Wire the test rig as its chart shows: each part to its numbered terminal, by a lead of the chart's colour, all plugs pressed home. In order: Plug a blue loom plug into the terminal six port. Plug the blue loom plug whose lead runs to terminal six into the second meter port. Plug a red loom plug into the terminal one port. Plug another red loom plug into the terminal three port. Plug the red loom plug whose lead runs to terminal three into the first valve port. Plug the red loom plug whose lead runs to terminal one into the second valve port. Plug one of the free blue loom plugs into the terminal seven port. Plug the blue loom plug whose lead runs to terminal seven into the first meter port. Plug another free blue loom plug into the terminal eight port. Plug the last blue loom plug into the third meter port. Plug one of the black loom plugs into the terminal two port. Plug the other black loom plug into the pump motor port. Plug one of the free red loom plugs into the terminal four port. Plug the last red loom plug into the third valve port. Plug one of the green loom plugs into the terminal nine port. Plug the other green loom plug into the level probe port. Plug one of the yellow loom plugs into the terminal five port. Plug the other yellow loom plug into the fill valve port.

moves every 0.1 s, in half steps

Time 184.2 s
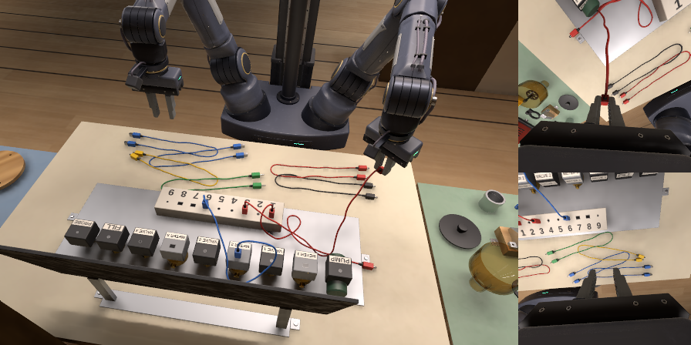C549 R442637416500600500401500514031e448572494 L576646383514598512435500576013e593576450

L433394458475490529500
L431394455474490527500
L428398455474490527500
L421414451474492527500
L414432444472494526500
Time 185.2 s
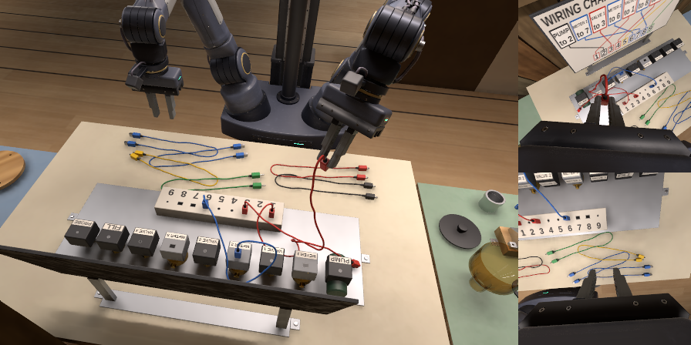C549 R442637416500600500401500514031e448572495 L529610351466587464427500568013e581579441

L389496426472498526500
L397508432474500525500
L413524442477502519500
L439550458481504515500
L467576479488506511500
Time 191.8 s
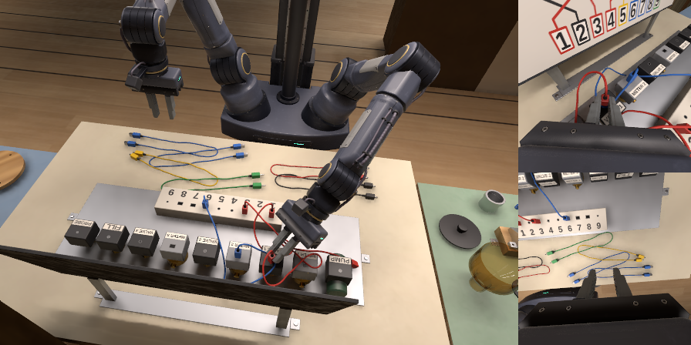C549 R442637416500600500401500514031e448572494 L511676339443570458440500580013e588600419

hold
hold
L501502501500500497518
hold
hold
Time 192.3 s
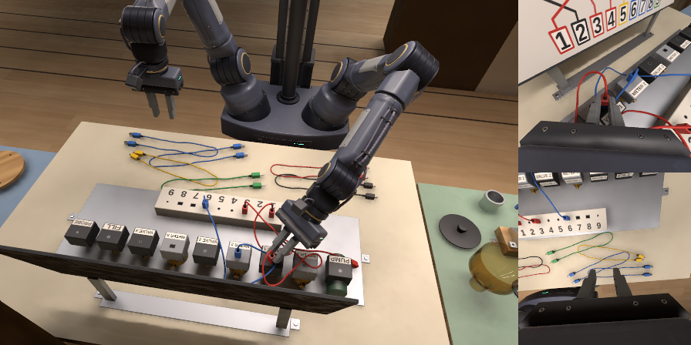C549 R442637416500600500401500514031e448572495 L511676339443571458440500580013e587599419

L500500503500500500500
L501496504
L507486507503500497500
L515474510504502493500
L532456514509506486500
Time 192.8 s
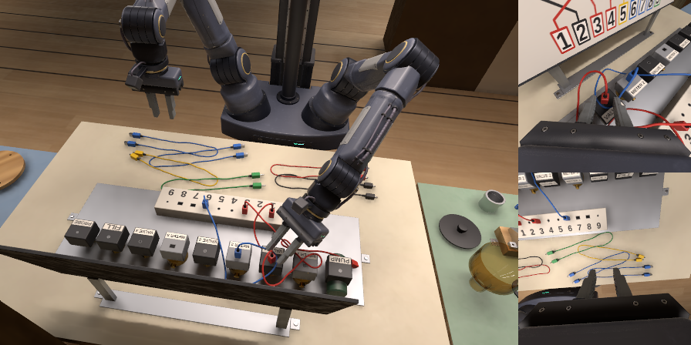C549 R442637416500600500401500514031e448572495 L512674340445573459441500581031e587597421

L552446514513512479500
L570446514519520471500
L587454511524528464500
L600468507523536457500
L605486506520538454500
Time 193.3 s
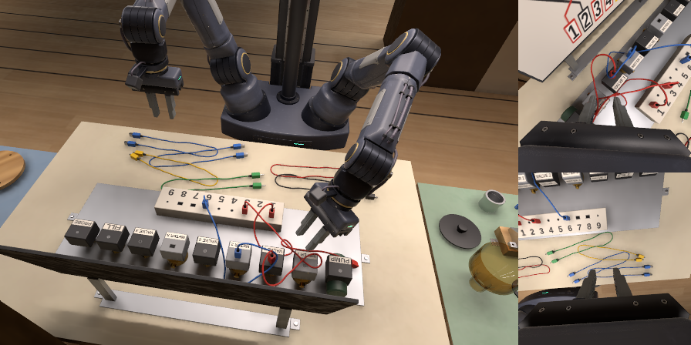C549 R442637417500600500401500514031e448572495 L531663343461590481458500591031e587595423

L605500506517540454500
L600508505516538455500
L592530504510532461500
L586550504505528465500
L572566504502522473500
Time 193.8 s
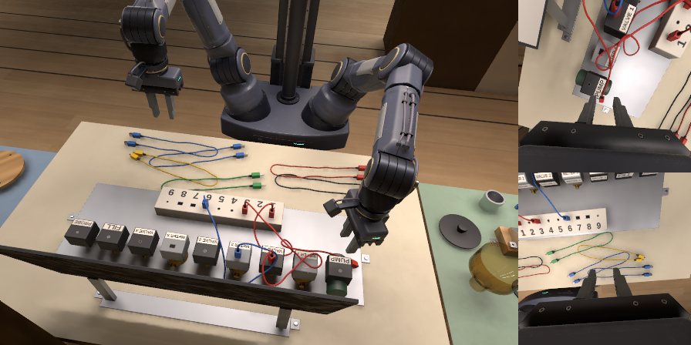C549 R442637416500600500401500514031e448572495 L555668344494600499487500599031e584600418

L554566505502514482500
L535552503502508490500
L521532502500504494500
L511516503
L506508503500502497500
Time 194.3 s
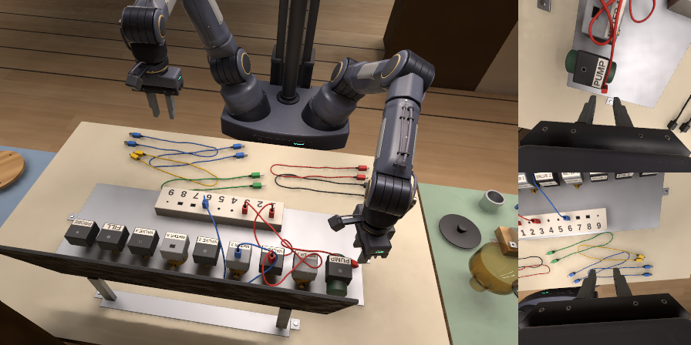C549 R442637416500600500401500514031e448572495 L564679344503600500495500600031e585603417

L503504503
L501502501
hold
hold
hold
L499510501499498501500
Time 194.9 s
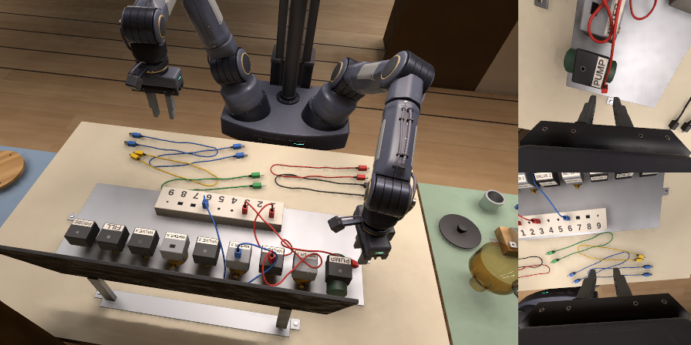C549 R442637416500600500401500514031e448572495 L564680344504600501495500600031e585603416

L499526501499496501500
L501542501500494500500
L500550500500494500500
L500542500499496501500
L500526503
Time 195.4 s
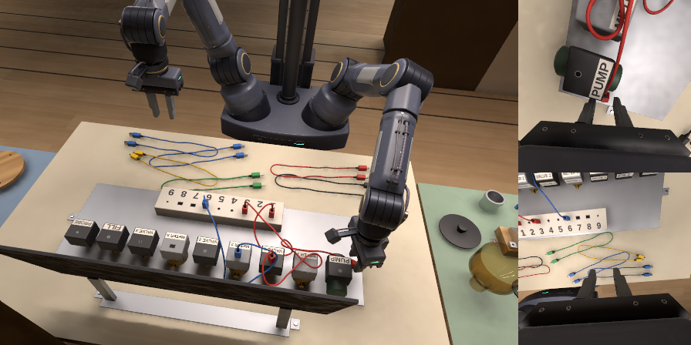C549 R442637416500600500401500514031e448572495 L564690344503600500491500600031e585606414

L500508503
hold
hold
L501498501500500500469
hold
hold
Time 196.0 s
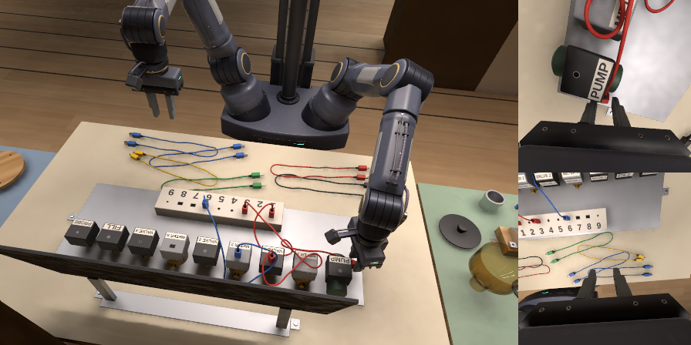C549 R442637416500600500401500514031e448572495 L564691344503600500491500600018e586607414

hold
hold
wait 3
L497488500500498503500
L493474501500496506500
L487450501498492510500
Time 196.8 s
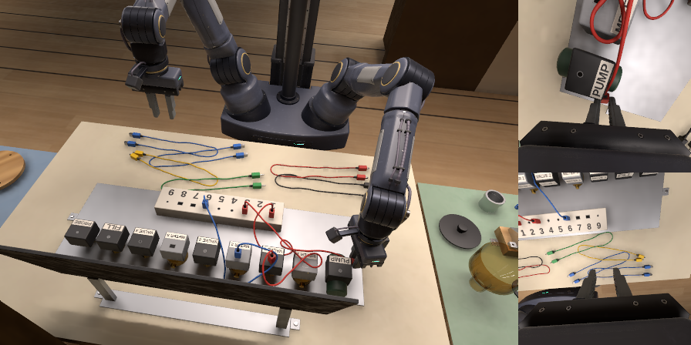C549 R442637416500600500401500514031e448572495 L563689343501600500490500599014e586606414

L479430501498488516500
L465406497495482524500
L446386498493478531500
L438374498490472534500
L443376498490470534500
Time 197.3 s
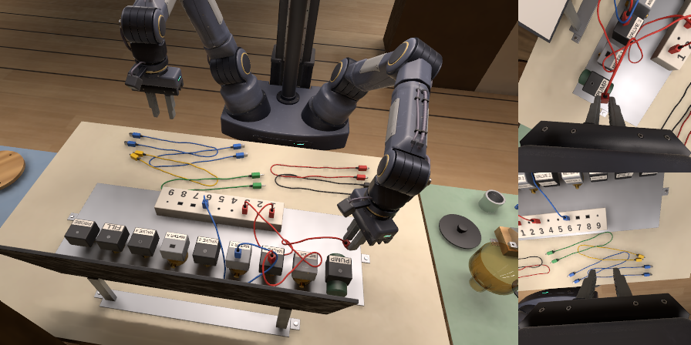C549 R442637417500600500401500514031e448572495 L553662343479597493470501595014e589598421

L442374497488470536500
L441372495486470535500
L441372495483468535500
L438372495482468533500
L434382496481470532500
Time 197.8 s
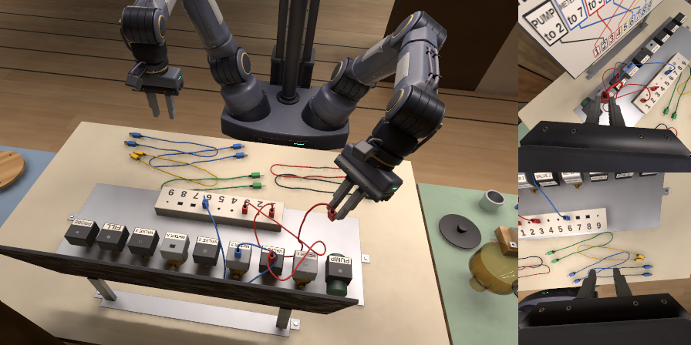C549 R442637417500600500401500514031e448572495 L537630341456585471445500583014e590588431

L425394493482472528500
L408414490482474522500
L396440488485476517500
L377460486487480512500
L367478485490482510500
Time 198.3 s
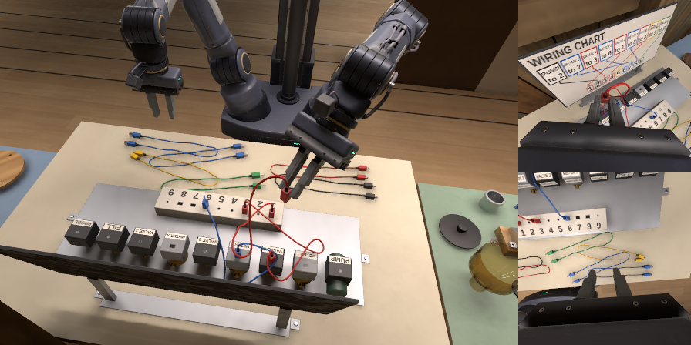C549 R442637416500600500401500514031e448572495 L511613338452572451429500570014e580584434

L369496486491484508500
L376510490493486507500
L400536498494488505500
L418562506497492503500
L444594514
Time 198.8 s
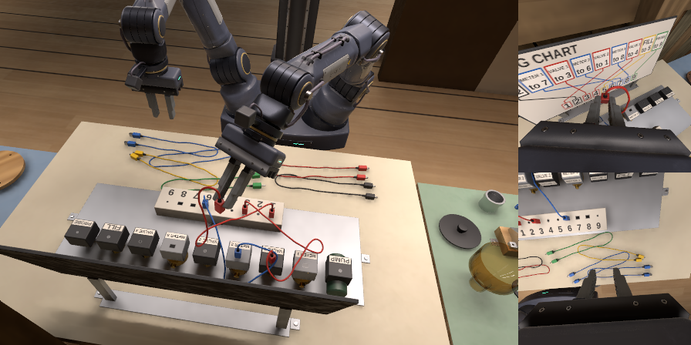C549 R442637417500600500401500514031e448572495 L483622336454568443422500562014e560589431

L460618521501498499500
L472628523
L474634527503500497500
L475630526
L478618523501500499500
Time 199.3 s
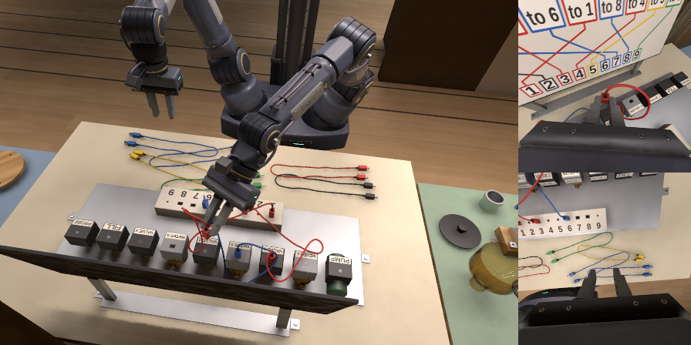C549 R442637416500600500401500514031e448572495 L475655342456570444421500562014e553592431

L481596521501500499500
L484576518
L491548511
L497526508
L500514506
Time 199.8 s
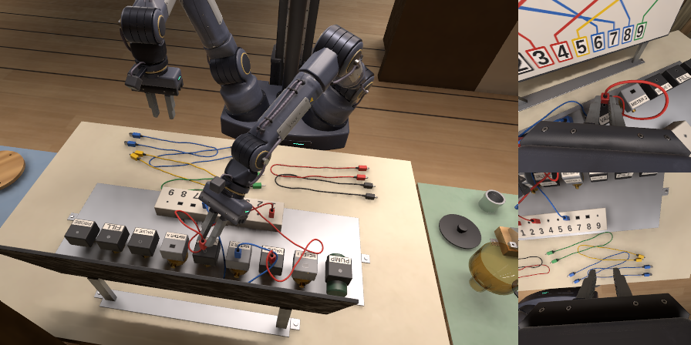C549 R442637416500600500401500514031e448572495 L472670345456570444421500562014e547596430

L500506503
hold
L501498501
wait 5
L504498502
hold
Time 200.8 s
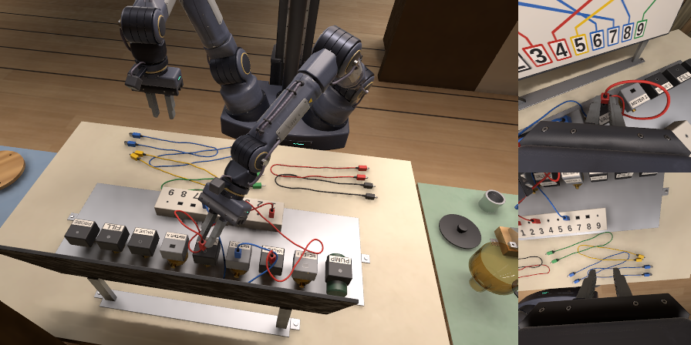C549 R442637416500600500401500514031e448572495 L472671345456570444421500562014e546596430

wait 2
L503498503
L504500504
L505504506
L505508506
L504510504
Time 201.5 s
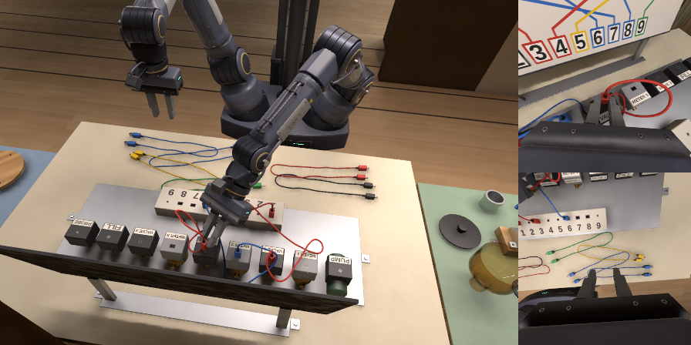C549 R442637417500600500401500514031e448572495 L472673346456570444421500562014e546596430

L504512502
L503510500
L503510500
L504512502
L504514502
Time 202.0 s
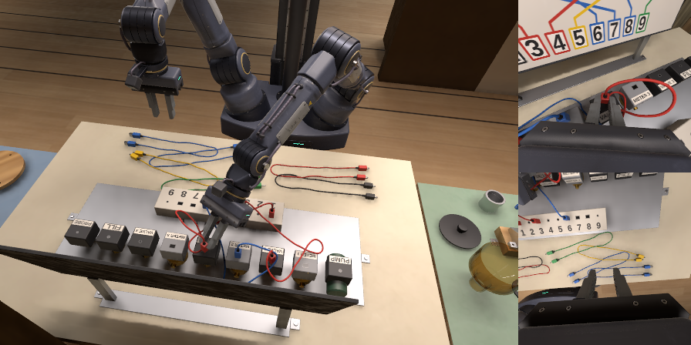C549 R442637417500600500401500514031e448572495 L472675346456570444421500562014e546597429

L504518502
L504520502
L504524502
L504528502
L504530502
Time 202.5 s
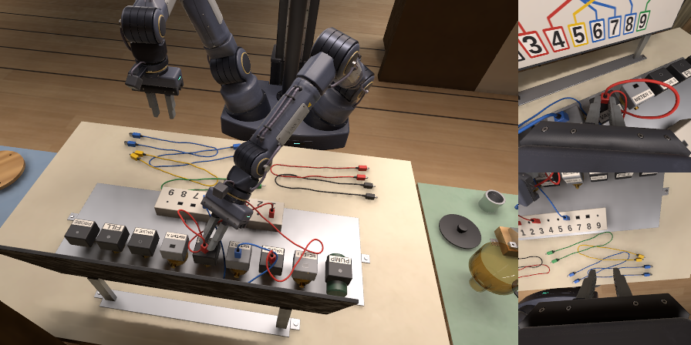C549 R442637417500600500401500514031e448572494 L472676346455569443421500562014e545598429

L504528502
L504532502
L504536502
hold
L501500499500500500500
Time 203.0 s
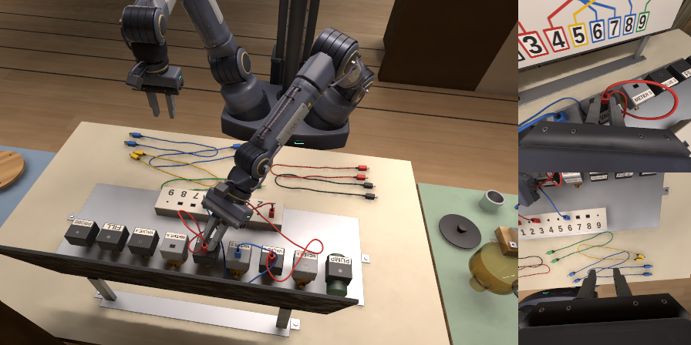C549 R442637417500600500401500514031e448572494 L472676346454568442421500562014e544598429

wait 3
R503498503
hold
L501498501500500500500
hold
hold
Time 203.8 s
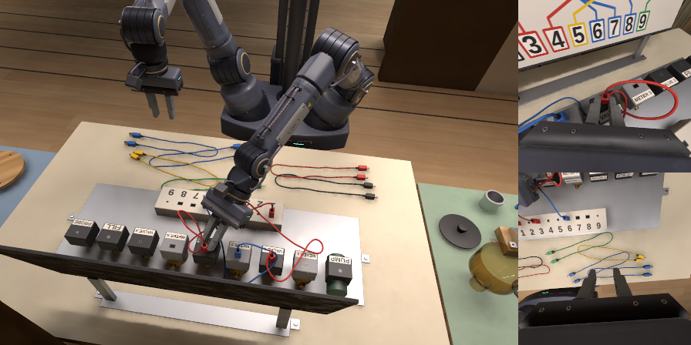C549 R442637416500600500401500514031e448572494 L472676346455568443421500562014e545597429

hold
L501498501500500500517
hold
hold
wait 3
L503498503
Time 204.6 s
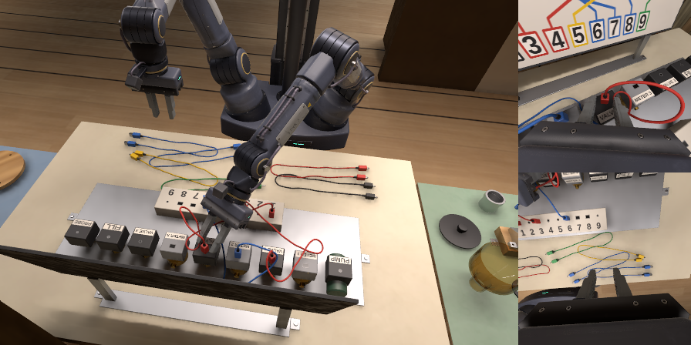C549 R442637416500600500401500514031e448572495 L472676345455569443421500562031e545597429

R508506506503506500500 L507490507501500499500
R518514513507512499500 L514476512504500496500
R532528525514524498500 L529456522509498495500
R546542534520534495500 L549436531513496491500
R557556543524544491500 L571424543517492486500
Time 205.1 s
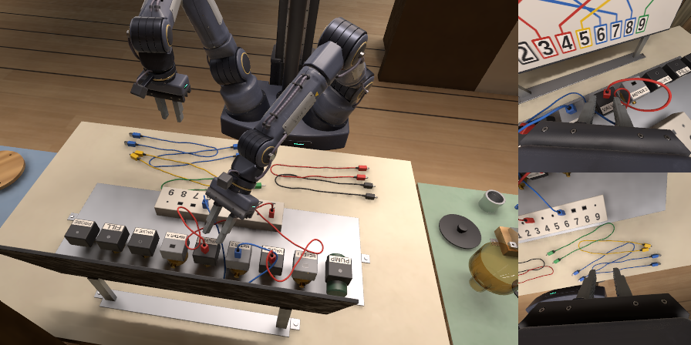C549 R446641420502600507403500526031e448572493 L476670348457572445421499561031e550591432

R566568550529554487500 L588418549519490485500
R572572553530558483500 L603426554522486485500
R572572553529558478500 L613438556525484485500
R569572550526558475500 L619452556525480485500
R569572550523558475500 L623462558526478484500
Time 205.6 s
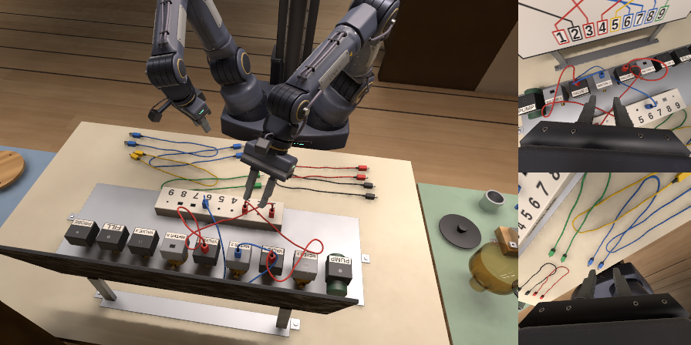C549 R464661433527592527430500571031e447573489 L503652362475587457414499550031e567578445

R569572553519556474500 L624468559527478485500
R569572553516554471500 L625472561529478487500
R566566550512548472500 L625474561529478487500
R559558546509542478500 L625472561530478488500
R541542535505530485500 L626472558529478490500
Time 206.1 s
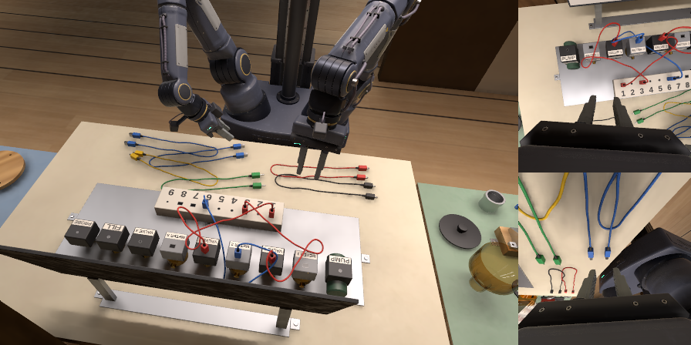C549 R481679446558579520468500595031e444574487 L534644377491597476406499533031e582572456

R528526524502518490500 L626472558530476491500
R515514513500508494500 L617474555529478492500
R510506507500504497500 L603478549524482494500
R504502504 L575484536517488495500
L552488526513490496500
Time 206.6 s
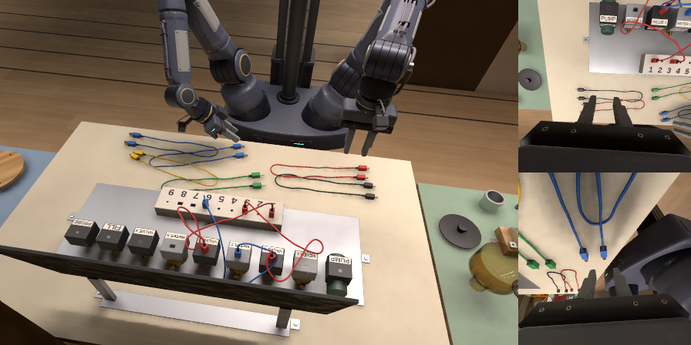C549 R485683449564575515477500597031e443575486 L559639389499600495402499518031e593570463

R500500503 L526494514
L510498505
hold
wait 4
L499500501
hold
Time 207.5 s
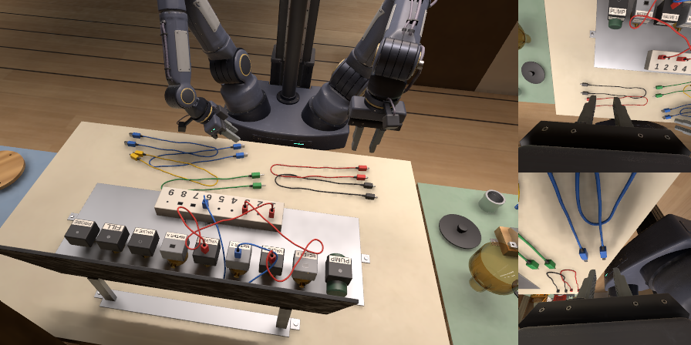C549 R485683449564575515477500597031e443575486 L564638391500600499401500514031e593570464

hold
hold
R501512501
R501526501
R500542503501502499500
R500548503
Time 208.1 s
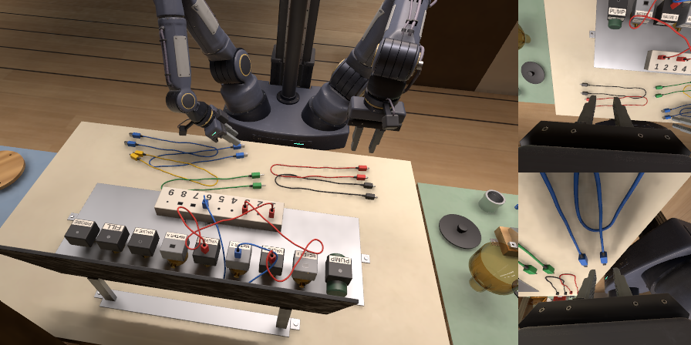C549 R485688449564575515477500597031e441577481 L564638391500600499401500514031e593570464

R500542503
R501524501
R500510503
hold
hold
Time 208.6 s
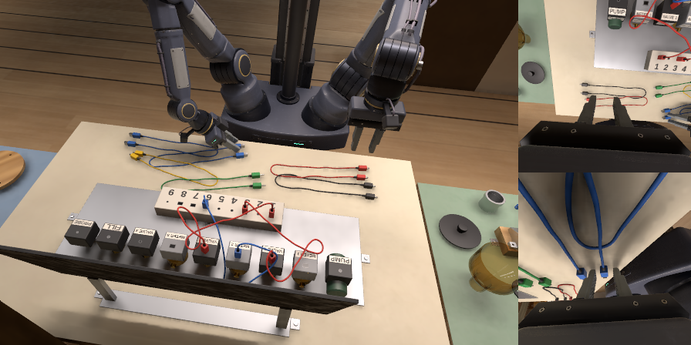C549 R485694450565575515478500598031e439580475 L564638391500600499401500514031e593570464

R500500500500500500469
hold
hold
R501498501
hold
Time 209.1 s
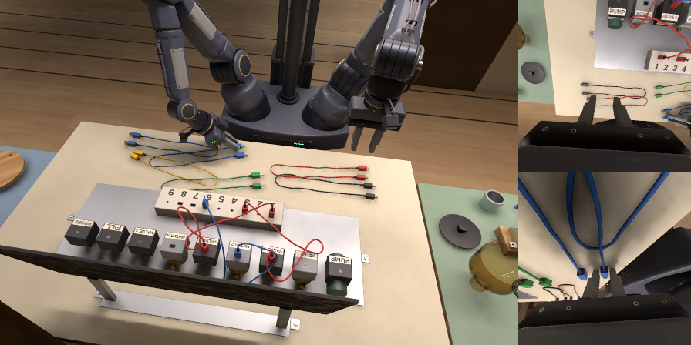C549 R485694449565575515478499598014e439581475 L564638391500600499401500514031e593570464

hold
hold
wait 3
R497488503498494504500
R493476504497486508500
R487460504494474514500
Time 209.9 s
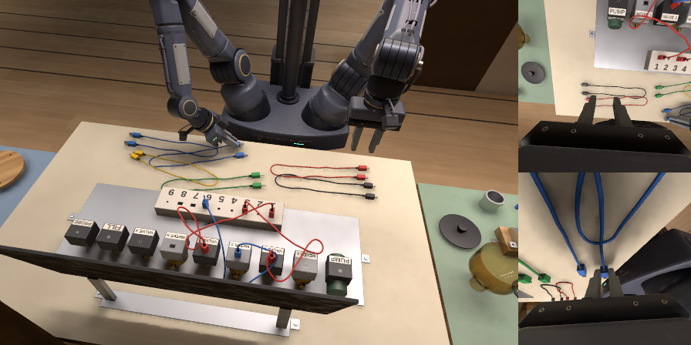C549 R484691450561577518472500596013e440579477 L564638391500600499401500514031e593570464

R479450504492464518500
R463446504491452522500
R452450507489446524500
R442458505484440524500
R435470506482438522500
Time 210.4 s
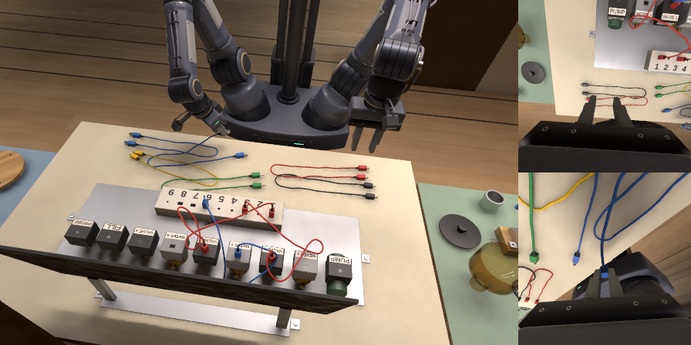C549 R473679451533590530432501574013e447573489 L564638391500600499401500514031e593570464

R432476506480436519500
R429478506478436518500
R429478506475438515500
R428480505474438513500
R429480503473438509500
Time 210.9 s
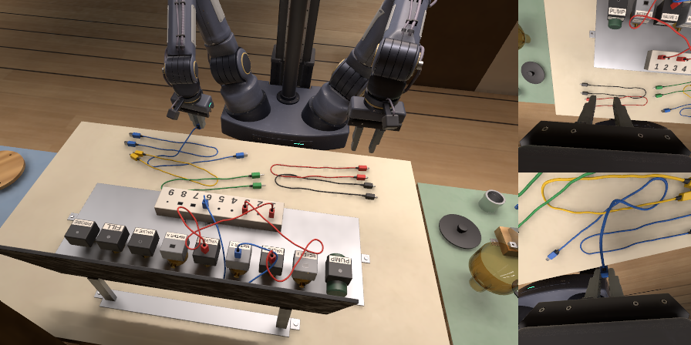C549 R454674451505598520403500526013e449571502 L564638391500600499401500514031e593570464

R431480502473438506500
R434482494474438502500
R437484482473436501500
R447490467473438498500
R455494455473438495500
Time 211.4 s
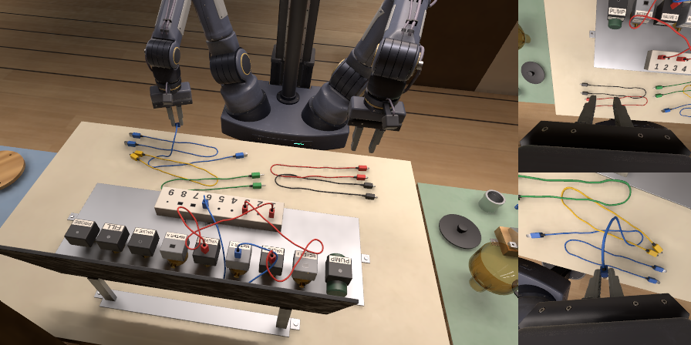C549 R440670448501600499403500476013e453571514 L564638391500600499401500514031e593570464

R468496440476438492500
R481496424475438488500
R501496411474442484500
R520494396472444479500
R539492387474448475500
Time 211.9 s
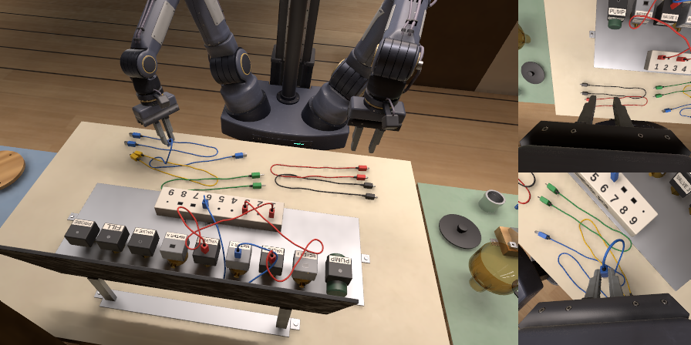C549 R438669424521596480432500427013e449571500 L564638391500600499401500514031e593570464

R555488377475448471500
R561488375477450470500
R565490373480450467500
R560502383483452464500
R553514398487458466500
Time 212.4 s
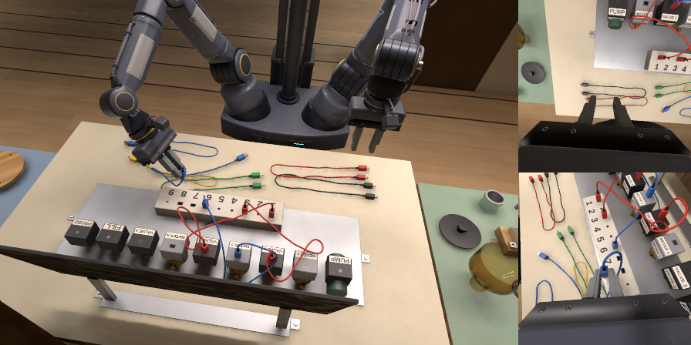C549 R452669393556581482469500405013e440581472 L564638391500600499401500514031e593570464

R539528425490468471500
R529534449494476479500 L501498504
R516530474495484486500
R509520489497492491500
R504512499
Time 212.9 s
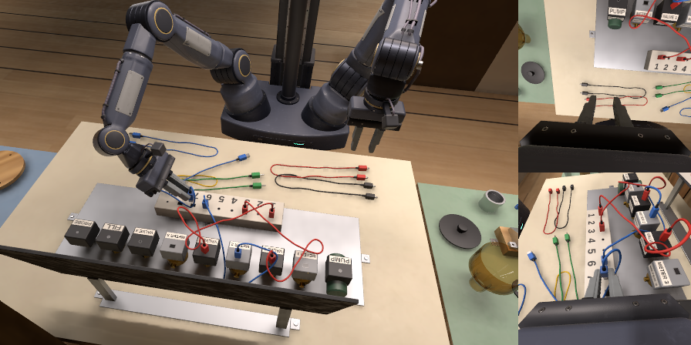C549 R457676382569571489485500401013e434594455 L564638391500600499401500514031e594570464

R503506500
R501504501500498500500
hold
R501500501
hold
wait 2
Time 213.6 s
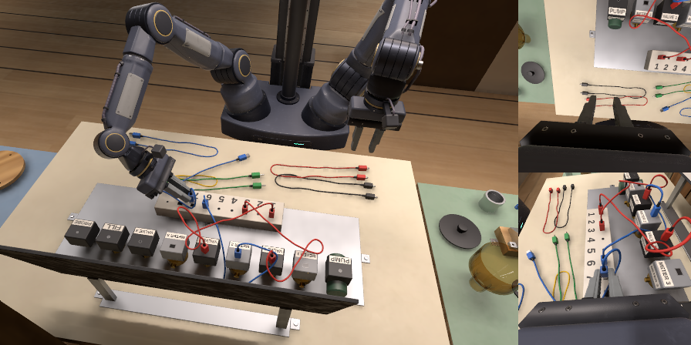C549 R458677382570571490486500401013e434596454 L564638391500600499401500514031e593570464

R501500501500500497500
R501504501499500493500
R501508501498500489500
R501508501498500489500
R501508501
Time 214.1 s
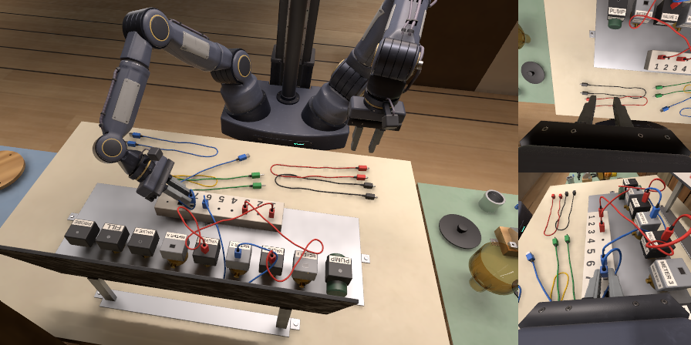C549 R458678382574566489486500401013e431598453 L564638391500600499401500514031e593570464

R501510501
R501512501
R501510501
R501510501
R501514501
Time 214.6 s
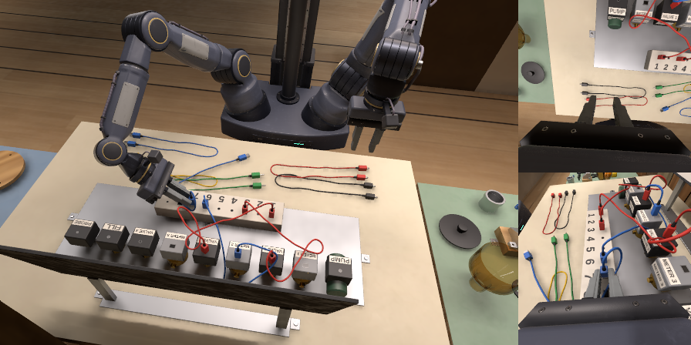C549 R458681382575565489486499401013e431600452 L564638391500600499401500514031e593570464

R501516501
R501516501
R501520501
R501522501
R501522501
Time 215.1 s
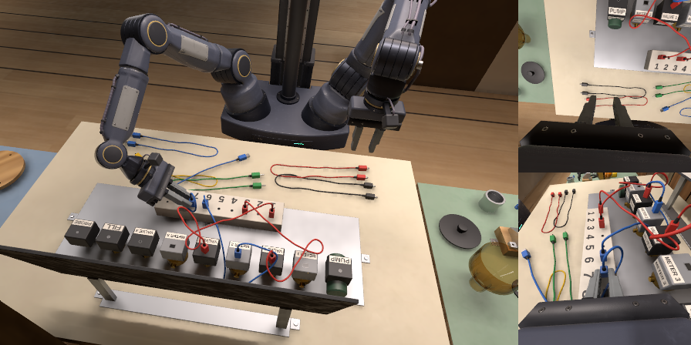C549 R458683382575565489486499401013e430601452 L564638391500600499401500514031e593570464

R501524501
R501530501
R501500501500500503500
hold
hold
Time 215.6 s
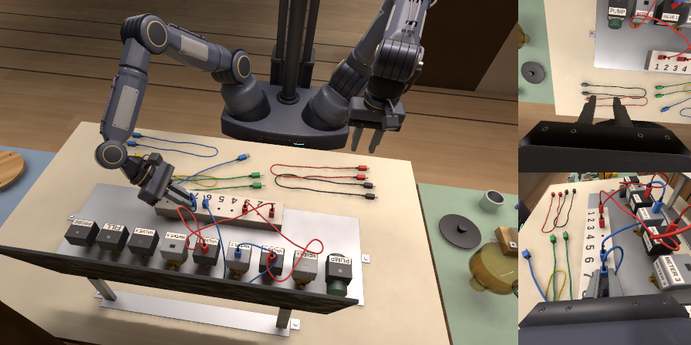C549 R458683382575565489487499401013e430601452 L564638391500600499401500514031e593570464

hold
hold
hold
R503500500500502503518 L515498505
R501498501 L534498507
R494488503500502506500 L562496510
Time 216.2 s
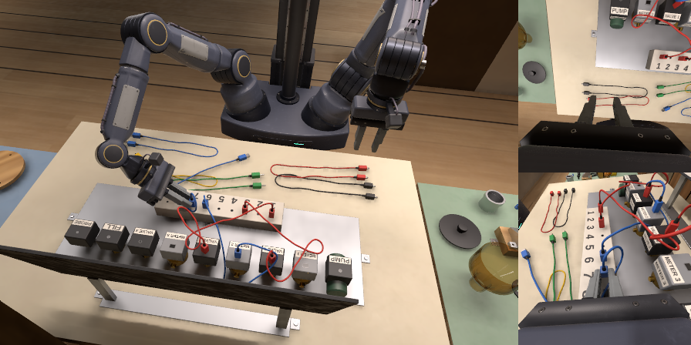C549 R458683382575566489486499401013e430601452 L566638392500600499401500514031e595570465

R489476505501504510500 L582496514
R486458511502510517500 L593496517
R488450519505520523500 L591498516
R495448527508532529500 L572498512501500499500
R506458533510542534500 L546498509
